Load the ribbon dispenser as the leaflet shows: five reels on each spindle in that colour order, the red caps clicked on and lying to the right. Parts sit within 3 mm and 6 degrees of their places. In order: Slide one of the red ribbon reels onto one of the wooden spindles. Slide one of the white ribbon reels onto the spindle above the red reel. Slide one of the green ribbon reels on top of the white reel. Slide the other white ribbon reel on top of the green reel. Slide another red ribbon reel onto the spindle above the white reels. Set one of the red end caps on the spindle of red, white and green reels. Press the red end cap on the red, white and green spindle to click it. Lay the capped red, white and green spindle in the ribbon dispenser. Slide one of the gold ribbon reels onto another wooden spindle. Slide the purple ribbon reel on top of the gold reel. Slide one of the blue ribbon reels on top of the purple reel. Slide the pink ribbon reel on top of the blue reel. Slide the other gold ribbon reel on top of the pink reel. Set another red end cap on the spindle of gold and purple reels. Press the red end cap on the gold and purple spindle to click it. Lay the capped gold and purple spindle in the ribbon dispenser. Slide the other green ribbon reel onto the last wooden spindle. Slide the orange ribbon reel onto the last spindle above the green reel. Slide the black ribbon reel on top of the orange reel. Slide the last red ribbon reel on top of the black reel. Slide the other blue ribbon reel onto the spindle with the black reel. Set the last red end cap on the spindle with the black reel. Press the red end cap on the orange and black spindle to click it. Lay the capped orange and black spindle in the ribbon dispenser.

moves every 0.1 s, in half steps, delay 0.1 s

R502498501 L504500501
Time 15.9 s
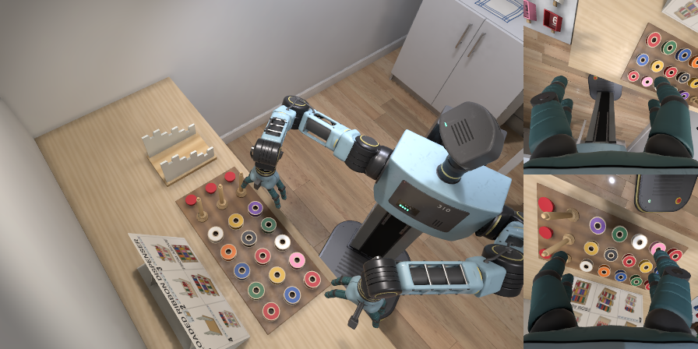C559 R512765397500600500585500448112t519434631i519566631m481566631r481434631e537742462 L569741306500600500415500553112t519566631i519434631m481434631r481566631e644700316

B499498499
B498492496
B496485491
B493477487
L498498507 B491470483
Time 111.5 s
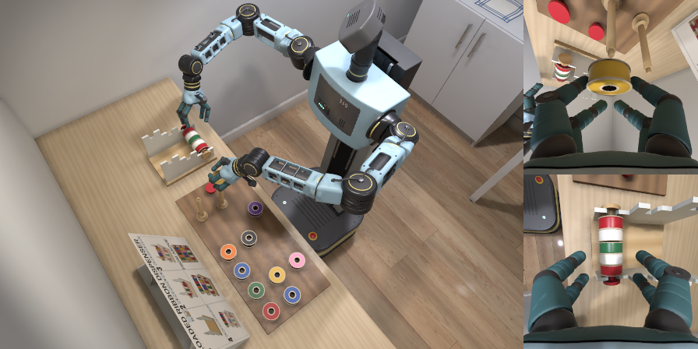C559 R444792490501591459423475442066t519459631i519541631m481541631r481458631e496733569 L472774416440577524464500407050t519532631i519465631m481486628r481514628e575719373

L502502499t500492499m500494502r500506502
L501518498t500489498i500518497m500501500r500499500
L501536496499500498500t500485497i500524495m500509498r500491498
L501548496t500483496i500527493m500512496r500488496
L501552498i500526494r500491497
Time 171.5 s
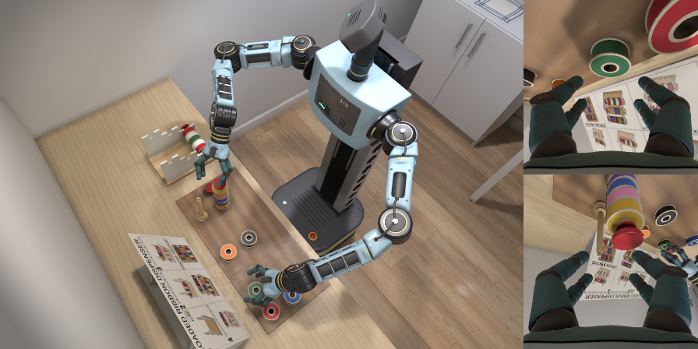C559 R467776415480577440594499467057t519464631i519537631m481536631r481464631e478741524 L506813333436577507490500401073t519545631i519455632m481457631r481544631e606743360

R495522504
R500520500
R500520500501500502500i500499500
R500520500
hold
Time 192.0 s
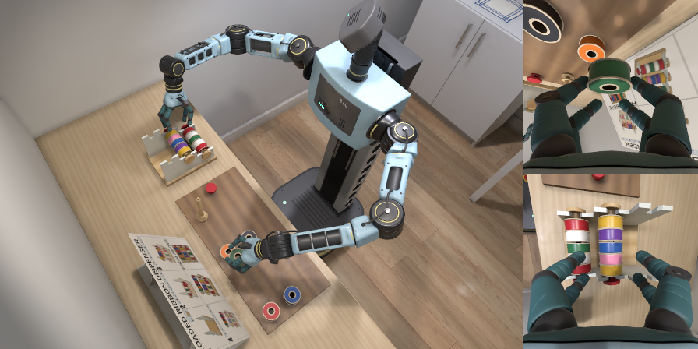C559 R430783479499592460423474442066t519459631i519541631m481541631r481459631e486743553 L488795356438577514477499403051t519532631i519465631m481479630r481521630e596733361

L463468554501506502500t500486497i500522495m500509497r500491497
L456464564502508501500m500507498
L445456578502510501500t500488498i500519497m500502500r500498500
L434450591500512500500t500490498i500516497m500497501r500503501
L428450599500512500500t500492499i500513498m500493502r500507502
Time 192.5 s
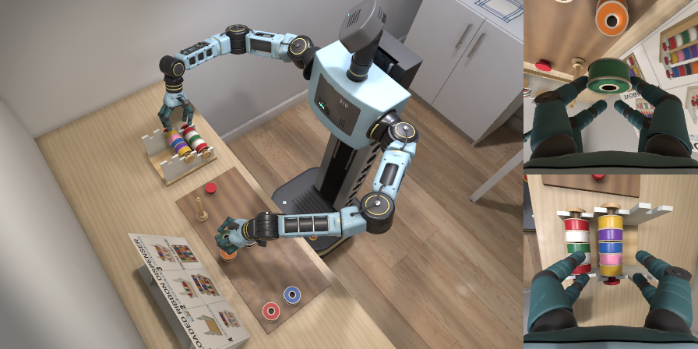C559 R430783479499592460423474442066t519459631i519541631m481541631r481459631e486743553 L479788369438577518472500404050t519531631i519465631m481487627r481513627e588729364

L425450602500512500500t500494499i500511498m500492502r500508502
L425450604t500495500i500510499m500493502r500508502
L427454603501506502500t500493499i500512498m500497501r500503501
L430458598499504502500t500490498i500518497m500504499r500496499
L443468585499504502500t500486497i500522496m500510497r500490497
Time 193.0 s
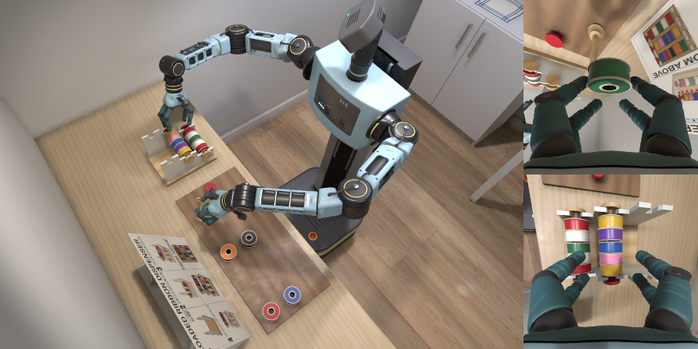C559 R430784479499592460423474442066t519459631i519541631m481541631r481459631e486743553 L465779388440577522466501406051t519531631i519464631m481479630r481521630e572726374

L456476566i500523495
L476486540501502502500t500487497i500521496m500505498r500495498
Lt500490498i500518497m500499500r500501500
Lt500492499i500514498m500494502r500506502
Lt500494500i500512499m500492503r500508503
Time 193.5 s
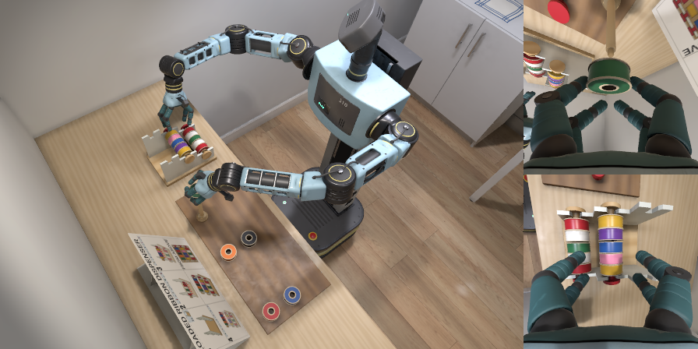C559 R430784479499592460423474442066t519459631i519541631m481541631r481459631e486743553 L454774403440577524463500407050t519531631i519465631m481487627r481513627e564724383

Li500510499m500492503r500508503
Lt500493499i500511499m500495501r500505501
Li500513498m500499500r500501500
Lt500492498m500501499r500499499
Lt500490498i500517497m500505499r500495499
Lt500489497i500519496m500506498r500494498
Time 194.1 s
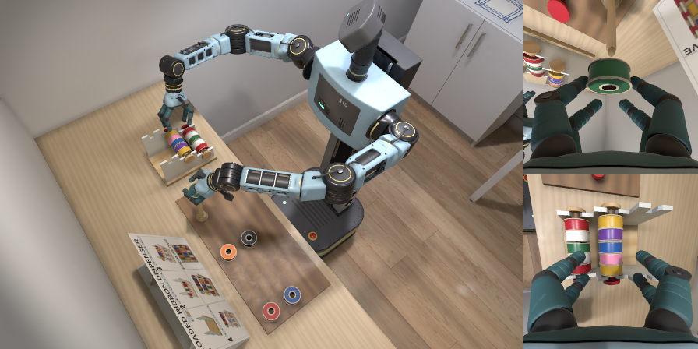C559 R430783479499592460423474442066t519459631i519541631m481541631r481459631e486743553 L454774403440576524463500407051t519531631i519464631m481479630r481521630e564725383

Lt500488498i500521496m500507498r500493498
Lt500489498i500519497m500504499r500496499
Lt500490498i500517497m500500501r500501500
Lt500491499i500515498m500497501r500503501
L506498498t500493499i500513498m500494501r500506501
Lt500494499i500511498m500494501r500506501
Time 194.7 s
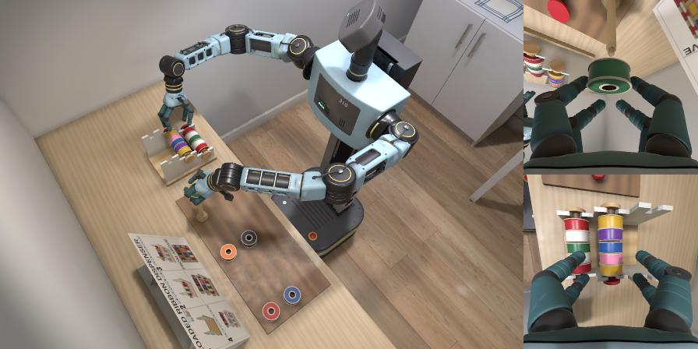C559 R430783479499592460423474442066t519459631i519541631m481541631r481459631e486743553 L454774403440576524463500407050t519531631i519465631m481484629r481516628e564725383

Li500511499r500505501
Lt500491499i500515498m500501500r500499500
Lt500487498i500521496m500507498r500493498
Lt500485497i500525495m500511497r500489497
Li500524495m500509497
L502510499499500498500t500488498i500519497m500501500r500498500
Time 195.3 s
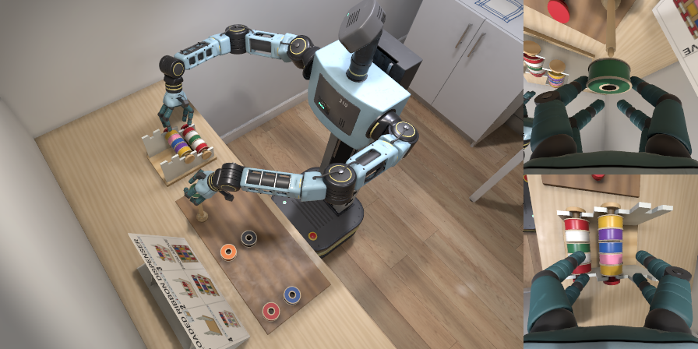C559 R430783479499592460423474442066t519459631i519541631m481541631r481459631e486743553 L454773403440576524463500407050t519531631i519465631m481485628r481515628e564724383

L501528498t500491499i500515498m500495502r500505502
L501544498t500493499i500512498m500491503r500509503
L503550497t500494499i500510498m500491502r500510502
L504552499t500495499i500509499m500492502r500508502
L504554499m500495501
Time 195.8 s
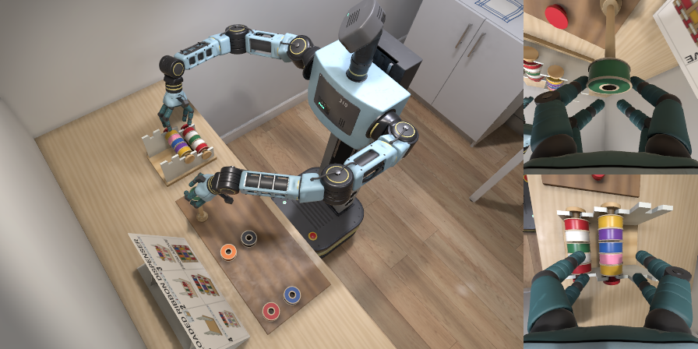C559 R430784479499592460423474442066t519459631i519541631m481541631r481459631e486743553 L454780402441577524463500407051t519531631i519464631m481482629r481518629e563728384

L504570501t500492499i500515498m500501500r500498500
L504590501t500488497i500520496m500508497r500492497
L504608501t500485497i500525495m500513496r500487496
L504616499i500524495
L504610499t500487498i500521496m500504499r500496499
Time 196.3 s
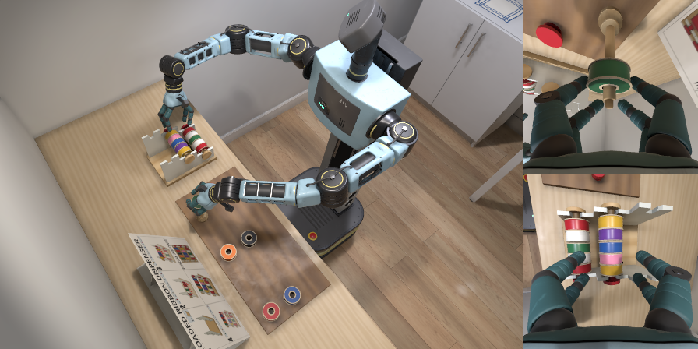C559 R430783479499592460423474442066t519459631i519541631m481541631r481459631e486743553 L454795402441577524463500407050t519531631i519465631m481484628r481516628e562736386

L504594501t500490498i500517497m500497501r500503501
L506568500t500492499i500514498m500492503r500508503
L506538500t500493499i500511498m500490503r500510503
Lt500495499i500510498m500491502r500509502
Li500509499
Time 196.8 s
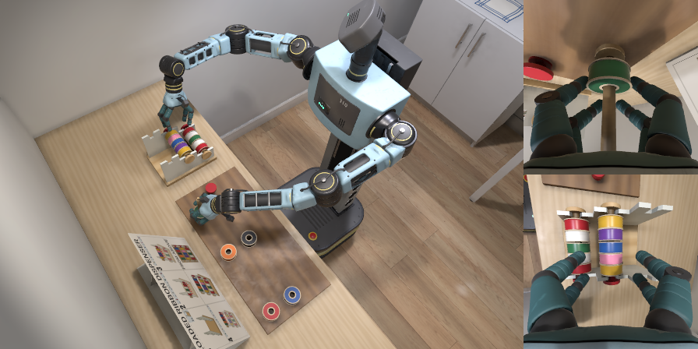C559 R430783479499592460423474442066t519459631i519541631m481541631r481459631e486743553 L454813402441577524463500407050t519531631i519465631m481485628r481515628e560747392

Lt500492499i500513498m500499500r500501500
Lt500489498i500518497m500506498r500494498
Lt500490498i500517497m500508498r500492498
Lt500497500i500506500m500502500r500498500
Lt500502500i500499500m500495501r500505501
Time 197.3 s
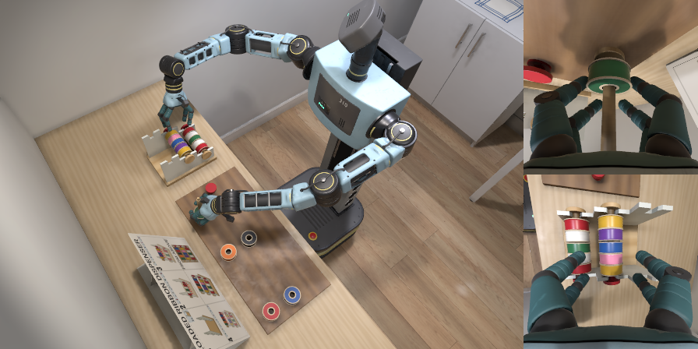C559 R430783479499592460423474442066t519459631i519541631m481541631r481459631e486743553 L454814402441577523463500407050t519531631i519465631m481481629r481519629e560748392

Lt500504500i500496500m500491501r500509501
Lt500506500i500495500m500490501r500510501
Lt500514500i500485500m500478502r500522502
Lt500510500i500489500
Lt500506500i500496500m500484501r500516501
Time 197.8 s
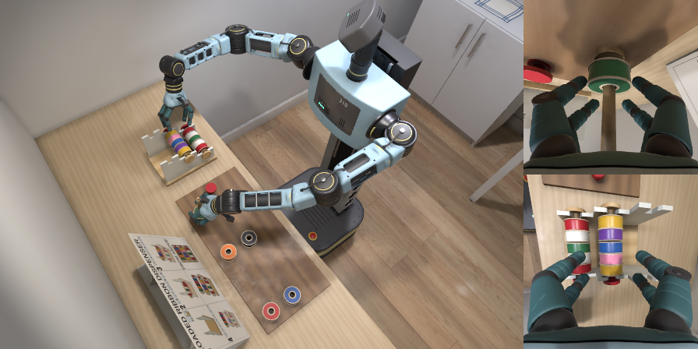C559 R430783479499592460423474442066t519459631i519541631m481541631r481459631e486743553 L454814402441577523463500407059t519536631i519461631m481475630r481525630e560748392

Li500503500
Li500504500m500496500
hold
Lr500501500
L508496498
L528492488500498500500
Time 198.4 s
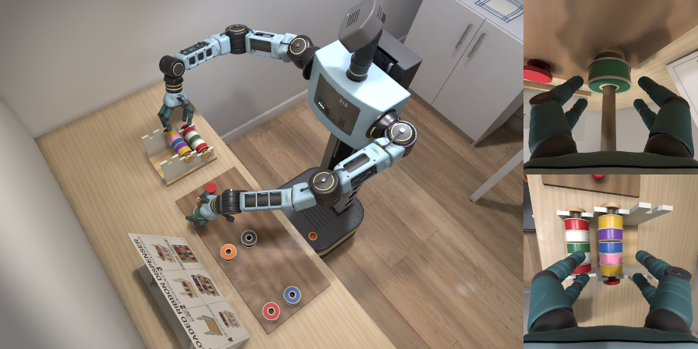C559 R430783479499592460423474442066t519459631i519541631m481541631r481459631e486743553 L454814402441577523463500407073t519544631i519456631m481457631r481543631e560748392

L557486474
L587482453500496500500e571452403
L603478436500494500500
L594480426502490499500
L570486424502488499500
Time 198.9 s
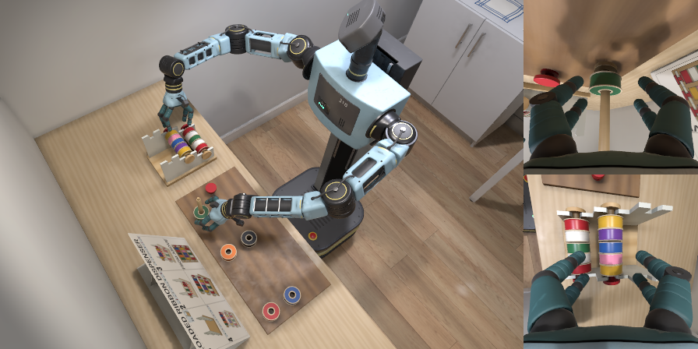C559 R430783479499592460423474442066t519459631i519541631m481541631r481459631e486743553 L464812396440577521466499406072t519544631i519456631m481456631r481543631e569741378

L545492429502488499500
L529498432500488500500
L530502421500490500500
L536508407500490500500
L544512411500492500500
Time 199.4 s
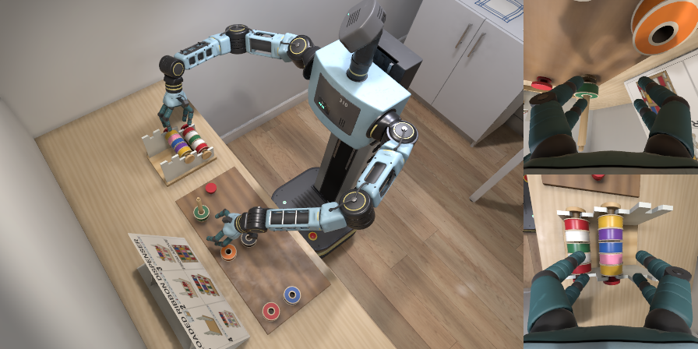C559 R430784479499592460423474442066t519459631i519541631m481541631r481459631e486743553 L474810380438577517474500403072t519544631i519456631m481456631r481543631e579738370

L542514426500494500500
L529510457
L517504479
hold
hold
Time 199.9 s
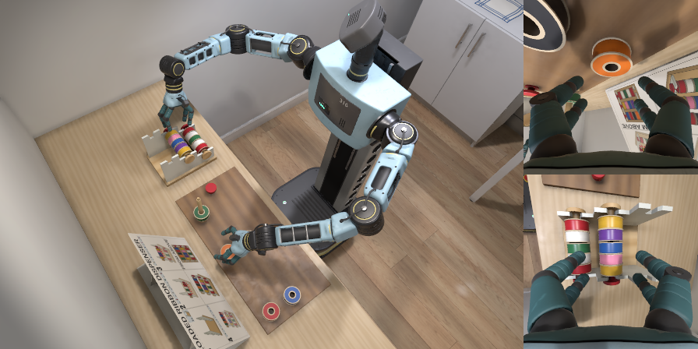C559 R430783479499592460423474442066t519459631i519541631m481541631r481459631e486743553 L481812367438577514478500403072t519544631i519456631m481456631r481544631e586740366

hold
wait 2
L502516501
L502532499
L502542499
L502538499
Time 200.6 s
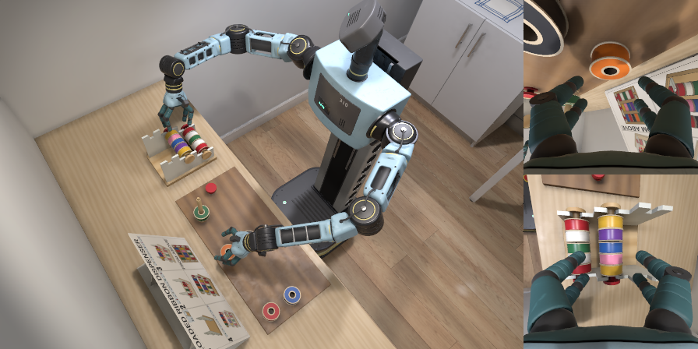C559 R430783479499592460423474442066t519459631i519541631m481541631r481459631e486743553 L481815367438577514478500403072t519544631i519456631m481456631r481544631e585742367

L504528501
hold
hold
L502498501
hold
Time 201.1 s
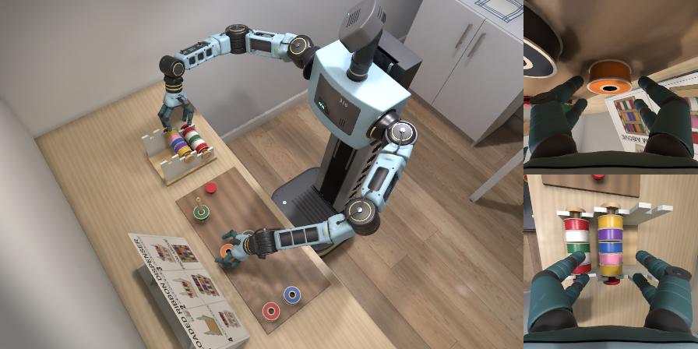C559 R430783479499592460423474442066t519459631i519541631m481541631r481459631e486743553 L481820366438577514478500403072t519544631i519456631m481456631r481544631e585745368

hold
Lt500489500i500511500m500511500r500489500
Lr500488500
Lt500489500i500511500m500511500
Lt500497500i500502500m500502500r500498500
Lt500493498i500511498m500510498r500491498
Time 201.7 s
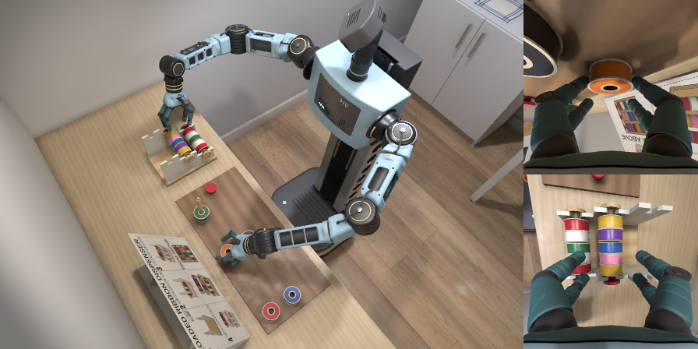C559 R430783479499592460423474442066t519459631i519541631m481541631r481459631e486743553 L481820367438577514478500403054t519534631i519465632m481466631r481533631e584745368

Lt500485496i500524494m500522494r500479494
Lt500478494i500535489m500533489r500467489
Lm500526491r500474491
L501484502t500475494i500538488m500518493r500481493
L499458504500502500500t500479495i500532490m500503500r500497500
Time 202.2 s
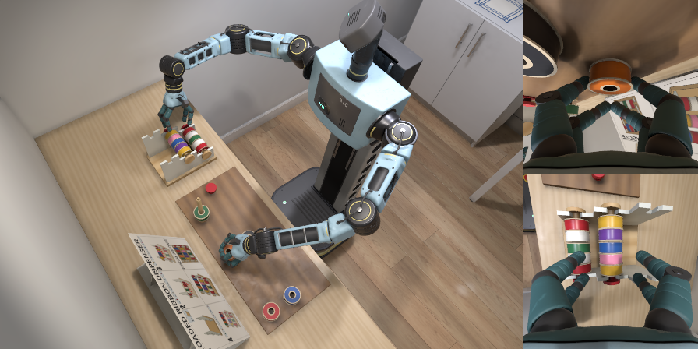C559 R430783479499592460423474442066t519459631i519541631m481541631r481459631e486743553 L481820367438577514478500403049t519532630i519467631m481494624r481506624e584745368

L492428517500504500500t500483497i500526494m500496503r500504503
L479402531500506500500t500488498i500520496m500491504r500509504
L468390548500508500500t500490499i500516497m500488504r500512504
L458388559500510500500t500492500i500513498m500488504r500512504
L458400564500510500500t500493500i500511499m500490503r500510503
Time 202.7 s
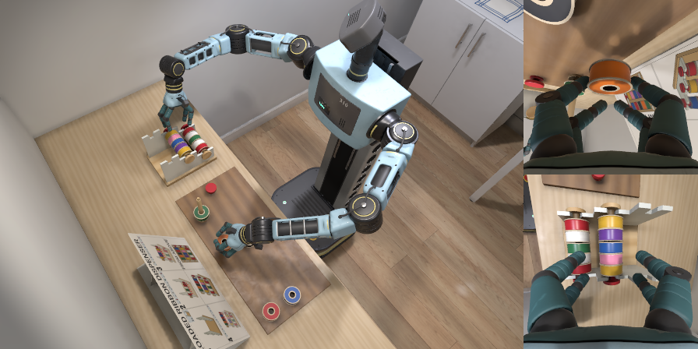C559 R430783479499592460423474442066t519459631i519541631m481541631r481459631e486743553 L478806371438577516475500403050t519532631i519466631m481487627r481513627e584737367

L460416557500508500500t500491499i500514498m500496501r500504501
L466434549501506502500t500487498i500519497m500504499r500496499
L472446541501506502500t500485497i500523495m500509497r500491497
L469446546501506502500i500524495m500509497r500491497
L460436557500508500500t500486497i500522495m500504498r500496498
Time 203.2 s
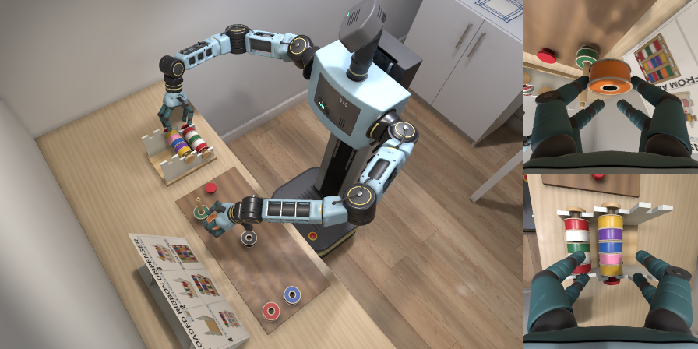C559 R430784479499592460423474442066t519459631i519541631m481541631r481459631e486743553 L469788383439577519469500405050t519532631i519466631m481485628r481515628e578730370

L450428572500508500500t500489498i500519497m500498501r500502501
L442426583500508500500t500491498i500515497m500493502r500507502
L444438582500506500500t500493499i500513498m500491503r500509503
L451458570501506502500i500512498m500492502
L466478551t500491499i500515498m500498501r500502501
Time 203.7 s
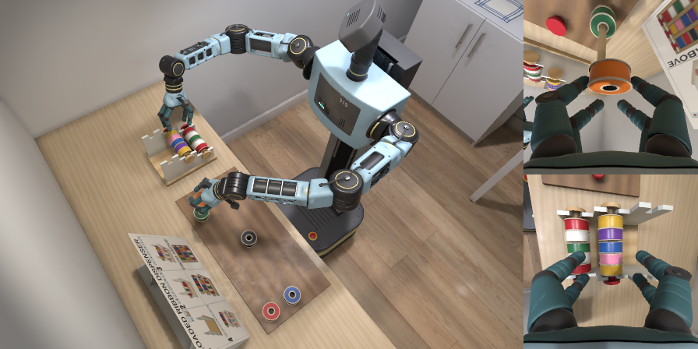C559 R430784479499592460423474442066t519459631i519541631m481541631r481459631e486743553 L459776396440577522465500406050t519532631i519466631m481482629r481518629e568725378

Lt500488498i500520496m500505498r500495498
Lt500484496i500525494m500511496r500489496
hold
Lt500486497i500523495m500505499r500495499
Lt500488498i500521496m500498501r500502501
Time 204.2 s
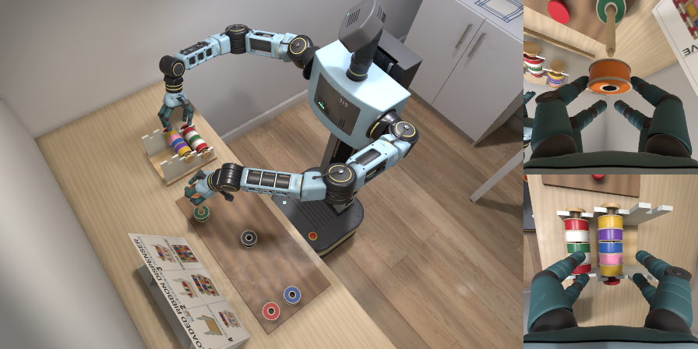C559 R430783479499592460423474442066t519459631i519541631m481541631r481459631e486743553 L454774403440577524463500407049t519531631i519466631m481488627r481512627e564724383

Lt500490498i500517496m500494502r500506502
Lt500492499i500514497m500491502r500509502
Lt500493499i500512498m500491502r500509502
Lt500492499i500514498m500496501r500505501
Lt500489499i500519497m500502500r500498500
Lt500485497i500526494m500511497r500489497
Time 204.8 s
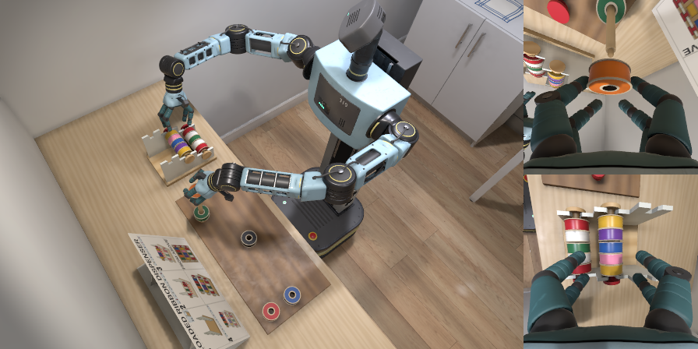C559 R430783479499592460423474442066t519459631i519541631m481541631r481459631e486743553 L454774403440576524463500407050t519532631i519465631m481479629r481520629e564724383

L504500501t500483496i500529493m500513496r500487496
L504516499499500498500i500526494m500509497r500491497
L503534497501500498500t500486497i500522495m500500499r500500499
L501544498t500490499i500517497m500492503r500508503
L502546499t500492499i500514498m500489504r500511504
